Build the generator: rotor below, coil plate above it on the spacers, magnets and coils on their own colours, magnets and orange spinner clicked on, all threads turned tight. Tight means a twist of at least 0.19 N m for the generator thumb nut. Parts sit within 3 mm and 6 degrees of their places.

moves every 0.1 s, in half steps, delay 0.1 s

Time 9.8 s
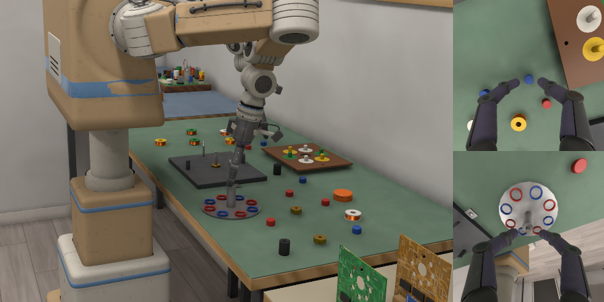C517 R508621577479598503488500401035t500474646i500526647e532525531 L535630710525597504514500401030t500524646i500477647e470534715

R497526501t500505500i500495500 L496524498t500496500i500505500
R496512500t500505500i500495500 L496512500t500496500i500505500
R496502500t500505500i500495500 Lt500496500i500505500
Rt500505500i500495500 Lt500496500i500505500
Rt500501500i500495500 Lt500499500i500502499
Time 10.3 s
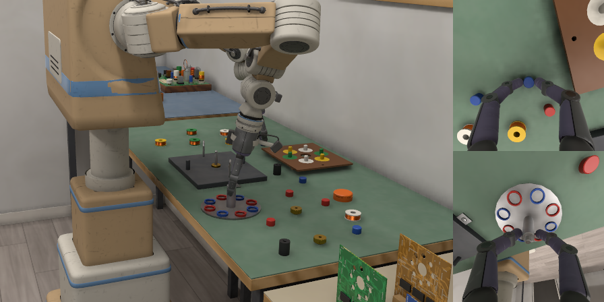C517 R508626578479598503488500401020t500482646i500518647e532527532 L535634710526597504514500401018t500518646i500484647e470537715

Rt500502499i500498499 Lt500495498i500509496
Rt500507498i500491497 Lt500490496i500516493
Rt500512495i500485493 Lt500487495i500519492
Rt500515494i500481492
R498490499 Lt500487495
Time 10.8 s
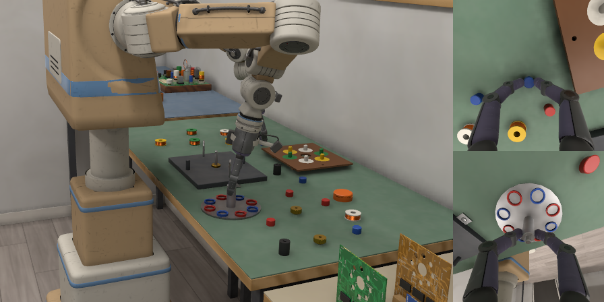C517 R508626578479598503488500401017t500483646i500516646e533527532 L535634710526597504514500401014t500517646i500486646e470537715

R498476499
R495454509
R495428527i500481492
R492414550
R487428577
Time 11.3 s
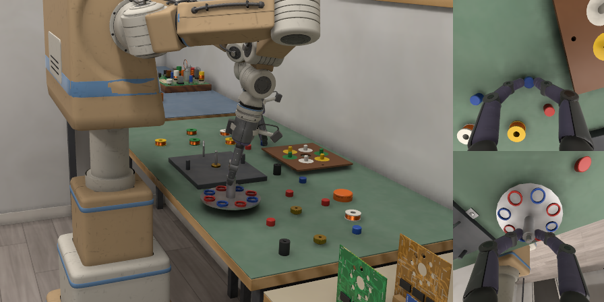C517 R508616581479598503488500401016t500484646i500517646e532519535 L535634710526597504514500401014t500517646i500486646e470537715

R481452596e505470595 L497498501
R480474607e503486607
R482486608e496496608
R481490610e488496606
R481490605e482502599
